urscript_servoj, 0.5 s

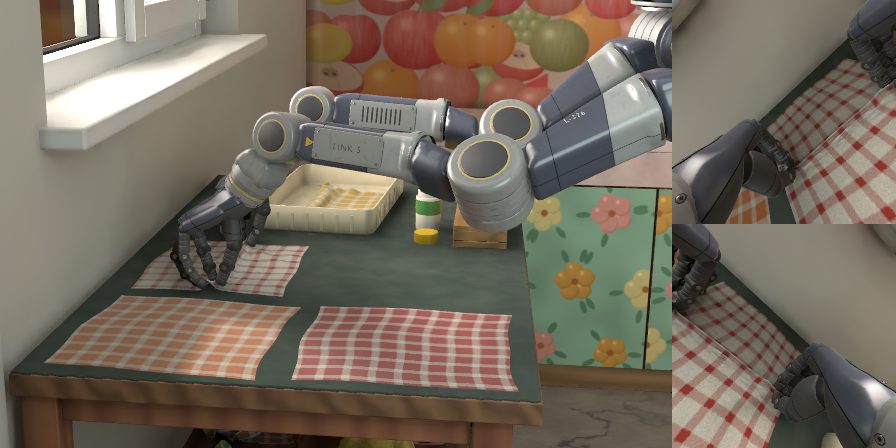R joints -23 67 46 37 -35 -57 -11, 735 -88 795, 1 0 -100, 99 11 1, 1, tips 16 31 123, 21 48 125, 4 46 125, -13 47 121, -28 49 110. L joints 8 69 -56 38 39 -56 19, 736 105 796, 1 0 -100, -99 13 -1, 8, tips 15 -32 124, 20 -46 124, 4 -65 124, -13 -51 122, -28 -53 109. Torso joints 479. Base. Camera 370 1571 1278, 12 -96 -26, -99 -13 0
servoj([-0.4094, 1.1610, 0.8009, 0.6515, -0.6107, -0.9928, -0.1871]) # right
rq_move(253) # right
set_thumb([0.016, 0.031, 0.123]) # right
set_index([0.021, 0.048, 0.125]) # right
set_middle([0.004, 0.046, 0.125]) # right
set_ring([-0.013, 0.047, 0.121]) # right
set_little([-0.028, 0.049, 0.110]) # right
servoj([0.1422, 1.2001, -0.9810, 0.6696, 0.6866, -0.9784, 0.3318]) # left
rq_move(233) # left
set_thumb([0.015, -0.032, 0.124]) # left
set_index([0.020, -0.046, 0.124]) # left
set_middle([0.004, -0.065, 0.124]) # left
set_ring([-0.013, -0.051, 0.122]) # left
set_little([-0.028, -0.053, 0.109]) # left
set_torso([0.479])
set_base([0.000, 0.000, 0.0000])

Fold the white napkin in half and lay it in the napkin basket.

servoj([-0.4090, 1.1631, 0.8002, 0.6505, -0.6116, -0.9941, -0.1858]) # right
rq_move(255) # right
set_thumb([0.016, 0.043, 0.120]) # right
set_index([0.020, 0.040, 0.122]) # right
set_middle([0.004, 0.043, 0.123]) # right
set_ring([-0.013, 0.048, 0.121]) # right
set_little([-0.028, 0.048, 0.110]) # right
servoj([0.1436, 1.1987, -0.9814, 0.6710, 0.6858, -0.9782, 0.3307]) # left
rq_move(255) # left
set_thumb([0.016, -0.045, 0.120]) # left
set_index([0.020, -0.039, 0.122]) # left
set_middle([0.004, -0.063, 0.124]) # left
set_ring([-0.013, -0.050, 0.122]) # left
set_little([-0.028, -0.052, 0.109]) # left
